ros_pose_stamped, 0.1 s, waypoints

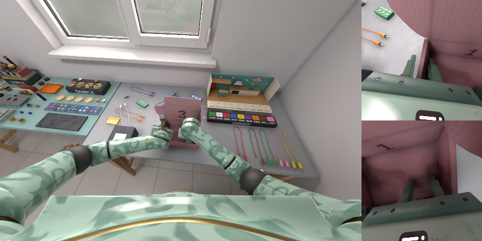R 434 -47 17, 26 -3 -96, -10 -99 0, 40. L 499 108 36, 73 10 -68, -11 -96 -27, 30. Base. Head 0 54. Camera 110 0 653, 58 0 -81, 0 -100 0
right_pose: {position: {x: 0.4340, y: -0.0467, z: 0.0168}, orientation: {x: 0.990, y: -0.052, z: 0.133, w: 0.007}}
right_gripper: {position: 0.0397}
left_pose: {position: {x: 0.4986, y: 0.1079, z: 0.0361}, orientation: {x: -0.910, y: 0.106, z: -0.388, w: 0.101}}
left_gripper: {position: 0.0305}
base: {forward: 0.0000, left: 0.0000, turn_left: 0.000}
head: {pan: 0.001, tilt: 0.950}

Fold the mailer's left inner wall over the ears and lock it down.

right_pose: {position: {x: 0.4330, y: -0.0485, z: 0.0074}, orientation: {x: 0.990, y: -0.052, z: 0.130, w: 0.009}}
right_gripper: {position: 0.0400}
left_pose: {position: {x: 0.4998, y: 0.1078, z: 0.0350}, orientation: {x: -0.911, y: 0.104, z: -0.388, w: 0.098}}
left_gripper: {position: 0.0303}
base: {forward: 0.0000, left: -0.0001, turn_left: -0.001}
head: {pan: 0.003, tilt: 0.949}
